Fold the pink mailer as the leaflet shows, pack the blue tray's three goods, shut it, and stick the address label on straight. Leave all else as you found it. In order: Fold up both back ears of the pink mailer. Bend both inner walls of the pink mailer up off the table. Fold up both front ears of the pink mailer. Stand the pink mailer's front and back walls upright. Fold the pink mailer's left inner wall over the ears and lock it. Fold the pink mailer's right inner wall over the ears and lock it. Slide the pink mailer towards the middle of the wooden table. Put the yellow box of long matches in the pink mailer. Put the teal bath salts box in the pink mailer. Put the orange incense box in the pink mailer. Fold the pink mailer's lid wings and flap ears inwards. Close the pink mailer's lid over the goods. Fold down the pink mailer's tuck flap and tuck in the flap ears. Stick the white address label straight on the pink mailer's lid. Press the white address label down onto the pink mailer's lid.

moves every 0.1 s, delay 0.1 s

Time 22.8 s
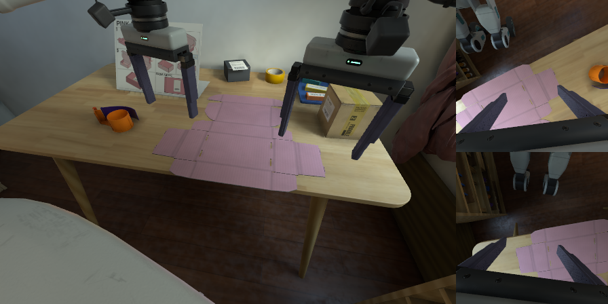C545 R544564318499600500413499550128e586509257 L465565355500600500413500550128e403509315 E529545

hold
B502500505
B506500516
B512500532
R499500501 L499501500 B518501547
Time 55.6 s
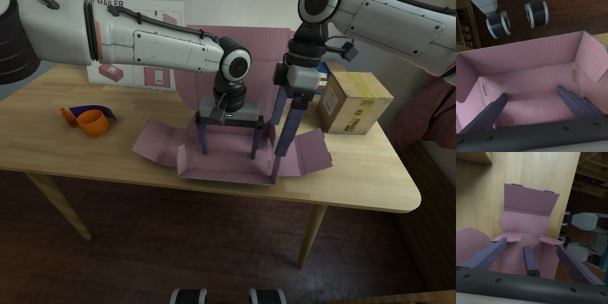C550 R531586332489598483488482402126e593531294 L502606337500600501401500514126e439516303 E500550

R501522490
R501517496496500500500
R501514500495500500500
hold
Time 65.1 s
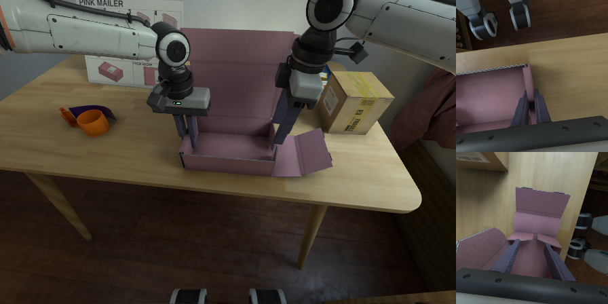C550 R532583336490599505486503401061e599528291 L474602342499600501401499512012e417512298 E500550

R526500485497535499500
R528503484497536500500
R529504486497537499500
R531505491496537499500e518497484
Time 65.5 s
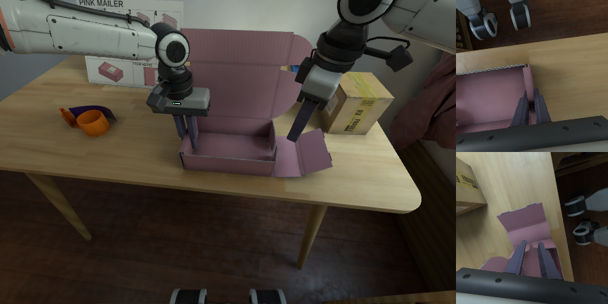C550 R542581329494600506441501419030e608527284 L473602342500600501401500512012e417512298 E500550

R535506498496536499500
R539506503497537499500
R542507507497537499500
R541509509497536499500
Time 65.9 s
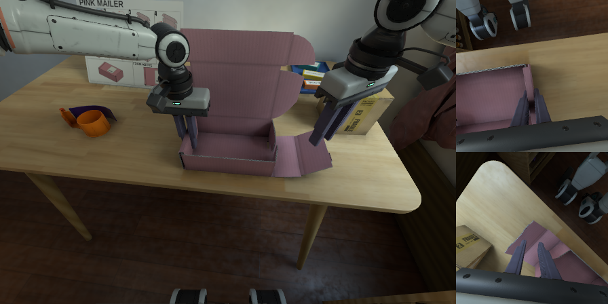C550 R558583327498600504407499463030e616527277 L473602342500600501401500512012e417512298 E500550

R535514509497531499500
R526521508498523499500
R513528505499513499500
R501531502e500507501
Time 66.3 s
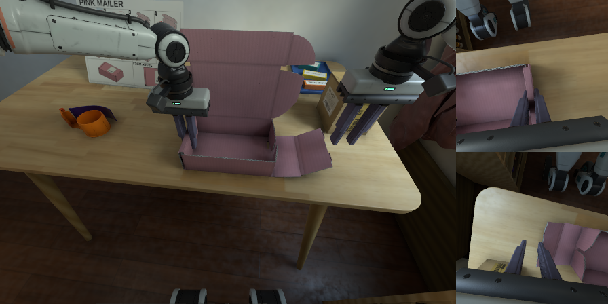C550 R573588330500600500400499509030e620530272 L473602342500600501401500512012e417512298 E500550

R489517502
R482499504
R480488504
R479483504500500500531
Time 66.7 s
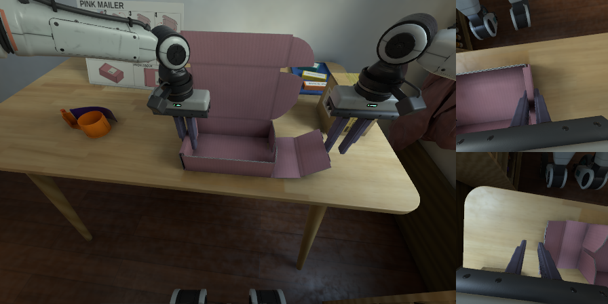C550 R570596330500600500401500513030e619533274 L473603342500600501401500512012e417512299 E500550

R481480503
R484480503500500501500
R478483504500500502500
R470487505500500504500
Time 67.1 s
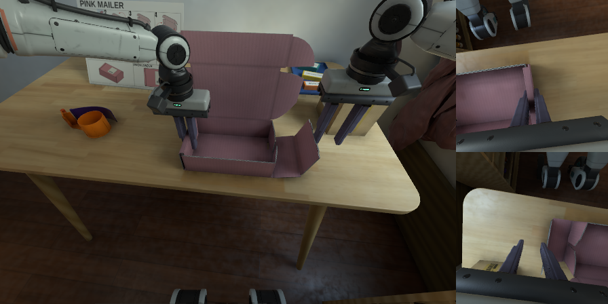C550 R563587331500600500401500513053e615530278 L473603342500600501401500512012e417512299 E500550

R467493505501499508500e492498507
R467498505501500513500e499503501
R468503505501500515500e502508499
R469506505501500516500e505512497
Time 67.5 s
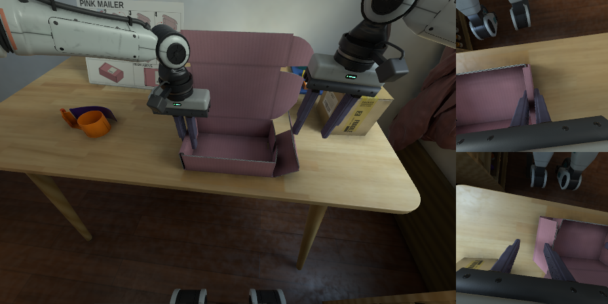C550 R549582333488599502402488513061e611528282 L473603342500600501401500512012e417512299 E500550

R471509504502500516500e506515496
R473512504502500516500e508517494
R475515504501499516500e507519494
R477516504501499516500e507517493
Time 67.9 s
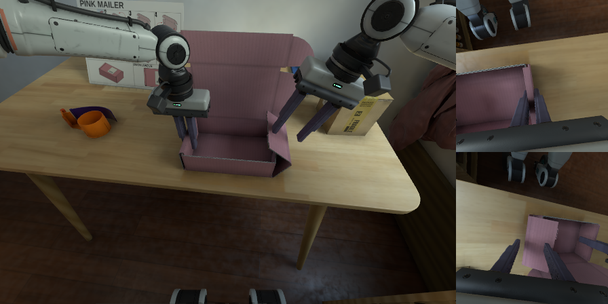C550 R536586335465594505407465512061e613535280 L473603342500600501401500512012e417512299 E500550

R482516503501500515500e508519491
R486515502501500512496e506515493
R491512502500500501500e497504503
R495507502498500489491
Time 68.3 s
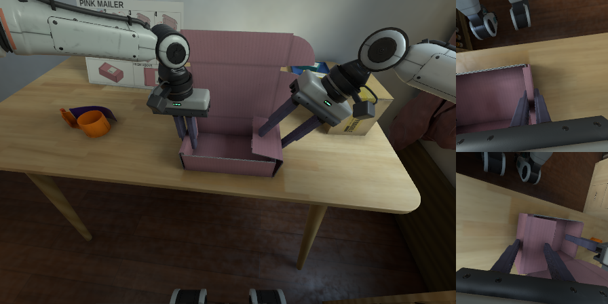C550 R528591336445583507417445510061e616541277 L473602342500600501401500512012e417512299 E500550

R497504502498500483500
R500505502498500482494
R502508501498500481500
R502509502498500480494
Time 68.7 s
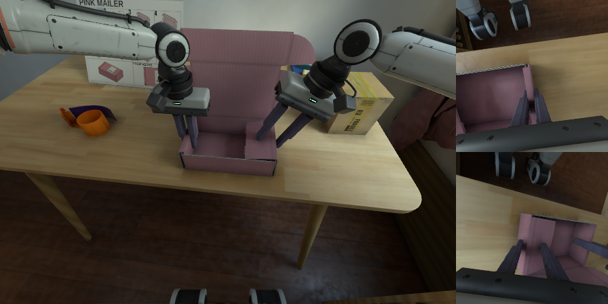C550 R527592336464593505408463512046e608537284 L473602342500600501401500512012e417512298 E500550

R503513501498500480500
R503517501498500482490
R504519501498500486494
R502521501499500491500 L500514501
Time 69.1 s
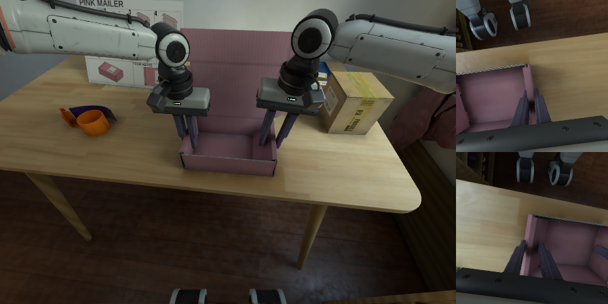C550 R528596336492600502401492513031e596532293 L473602342500600501401499512012e417512299 E500550

R503520501
R504516501499500499476
R505509501
R507505501
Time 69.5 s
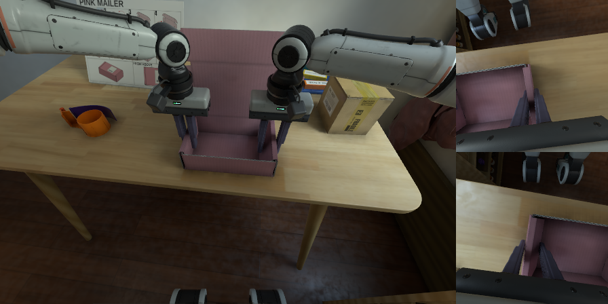C550 R529602336500600501401499513035e592533295 L474602342500600501401500512012e417512299 E500550

R509502501
R505501501
R500499501500500500497 L500514501499500499500
R500497501
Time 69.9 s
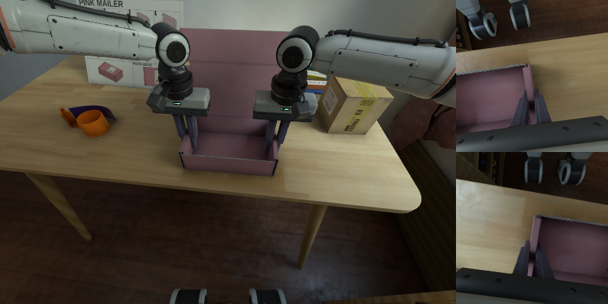C550 R531602335500600500401500513012e594533294 L473602342499600501401499512012e417512298 E500550

R500498501500500500497
hold
R500504501
R500508501
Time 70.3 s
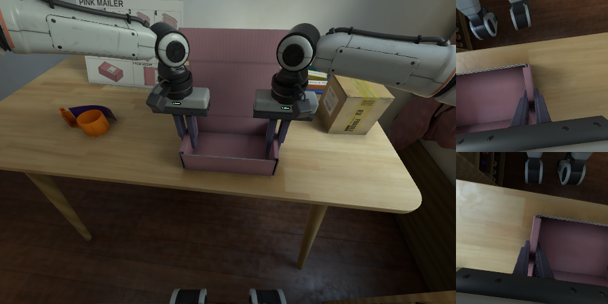C550 R531601335501600500401501513012e594533294 L473602342500600501401500512012e417512298 E500550

R500510501
R500511501e502501499
R500514501
R500515501
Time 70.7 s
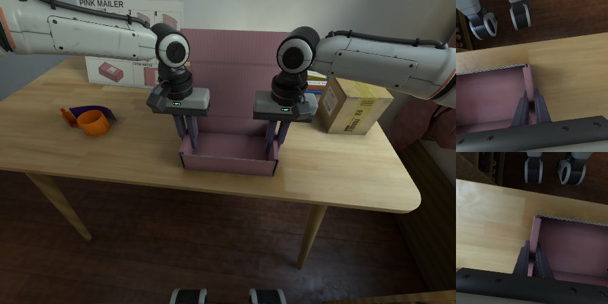C550 R531602336500600500401500513012e594533294 L473602342500600501401500512012e417512299 E500550

R500515501499500500505
hold
hold
hold
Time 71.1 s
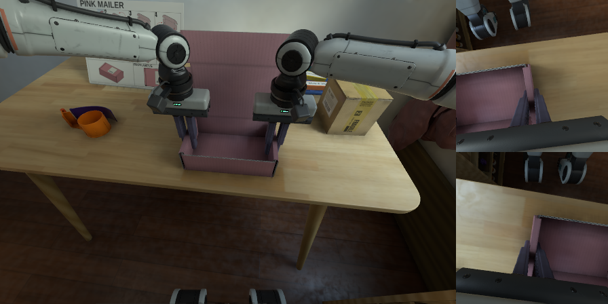C550 R531603336501600501401500513012e594533295 L473603343500600501401500512012e417512299 E500550

hold
hold
R500505501500500500500 L500504500
R499497503500499500500 L500495499500499500500
